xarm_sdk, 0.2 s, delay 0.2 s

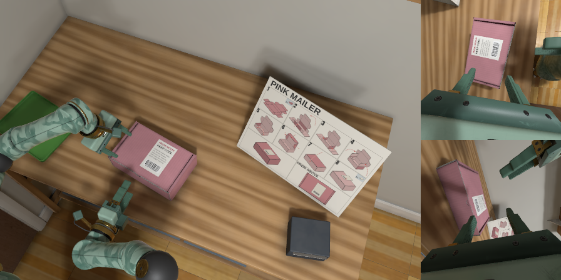R 504 129 980, 94 28 -17, 18 2 98, 66. L 593 228 1034, 28 -23 -93, -96 -10 -26, 66. Base. Camera 352 -311 2100, 35 28 -89, 62 -79 0
right.set_servo_cartesian([504.3, 128.6, 980.2, 100.0, -1.9, 106.2])
right.set_gripper_position(511)
left.set_servo_cartesian([593.2, 227.6, 1034.0, -164.2, -14.6, -88.3])
left.set_gripper_position(513)
base.move(0.0, 0.0, 0.0)

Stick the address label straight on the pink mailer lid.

finish()
